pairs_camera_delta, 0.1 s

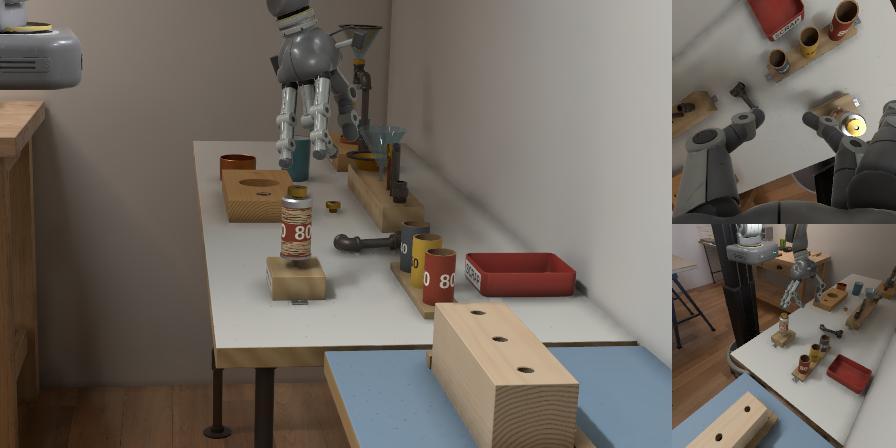R 5 -137 1765, 34 90 25, -41 39 -83, 51, tips 0 -39 175, 30 125 157, 0 36 178, -30 125 157. Camera 1330, 3 -97 -24

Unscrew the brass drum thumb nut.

position x=-5 y=-1 z=-4 rotation rx=+3.2 ry=+5.1 rz=+4.3 grip=+1 thumb thumb_x=+0 thumb_y=+0 thumb_z=+0 index index_x=+0 index_y=+0 index_z=+0 middle middle_x=+0 middle_y=+0 middle_z=+0 ring ring_x=+0 ring_y=+0 ring_z=+0
